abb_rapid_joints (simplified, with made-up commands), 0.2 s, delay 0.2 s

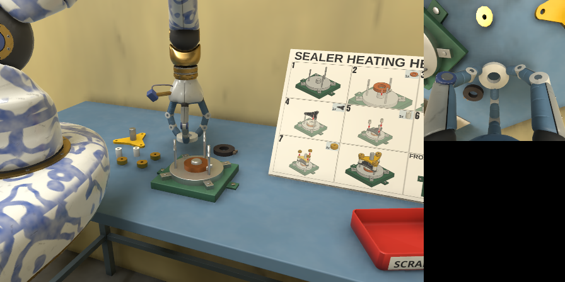R joints 31 50 32 104 -41 39 4, 517 -58 46, -1 0 -100, 94 35 -1, 48, tips 0 -33 146, 27 16 146, -27 16 146. Torso joints 584. Base. Camera -280 -458 404, 85 35 -39, 38 -92 0
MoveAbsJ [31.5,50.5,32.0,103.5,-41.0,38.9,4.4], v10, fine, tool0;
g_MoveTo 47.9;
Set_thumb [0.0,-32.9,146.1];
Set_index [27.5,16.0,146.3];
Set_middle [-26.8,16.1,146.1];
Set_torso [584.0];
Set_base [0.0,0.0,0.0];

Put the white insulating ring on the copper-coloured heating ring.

MoveAbsJ [31.8,49.8,32.5,103.6,-40.4,39.7,3.9], v20, fine, tool0;
g_MoveTo 33.3;
Set_thumb [0.0,-24.0,143.6];
Set_index [17.5,9.0,143.3];
Set_middle [-17.8,9.1,143.1];
Set_base [0.1,0.1,0.0];
